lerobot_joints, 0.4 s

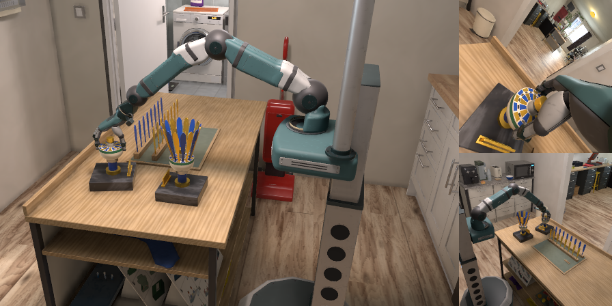R joints -4 58 72 12 -8, 773 63 149, 2 -9 -100, 98 19 0, 82, tips 21 -2 125, 25 96 125, 7 94 125. Torso joints 730. Base. Camera -45 1398 882, 23 -87 -45, -96 -27 3
{"j1.pos": -4.1, "j2.pos": 58.4, "j3.pos": 72.2, "j4.pos": 12.0, "j5.pos": -8.2, "grip.pos": 86, "thumb_x.pos": 21.3, "thumb_y.pos": -2.2, "thumb_z.pos": 124.6, "index_x.pos": 25.4, "index_y.pos": 95.8, "index_z.pos": 125.3, "middle_x.pos": 7.1, "middle_y.pos": 94.4, "middle_z.pos": 125.4, "t1.pos": 730.2, "forward.pos": 0.0, "left.pos": 0.0, "turn_left.pos": 0.0}

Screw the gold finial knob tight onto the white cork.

{"j1.pos": -4.3, "j2.pos": 58.4, "j3.pos": 72.1, "j4.pos": 12.2, "j5.pos": -9.0, "grip.pos": 85, "thumb_x.pos": 21.6, "thumb_y.pos": -3.3, "thumb_z.pos": 124.6, "index_x.pos": 25.3, "index_y.pos": 96.9, "index_z.pos": 125.3, "middle_x.pos": 6.6, "middle_y.pos": 95.7, "middle_z.pos": 125.4, "t1.pos": 730.3, "forward.pos": 0.0, "left.pos": 0.0, "turn_left.pos": -0.1}
